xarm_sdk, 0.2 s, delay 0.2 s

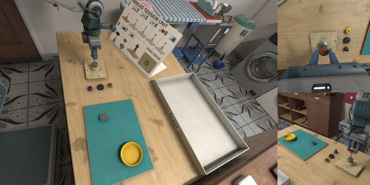R 582 269 119, 1 0 -100, 12 -99 0, 33. Camera 562 -274 598, 32 49 -81, 94 -24 23
arm.set_servo_cartesian([581.8, 269.3, 119.1, 179.9, -0.4, 6.7])
arm.set_gripper_position(256)

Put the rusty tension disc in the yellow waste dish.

arm.set_servo_cartesian([597.7, 196.2, 143.7, 179.8, -0.3, 6.7])
arm.set_gripper_position(216)
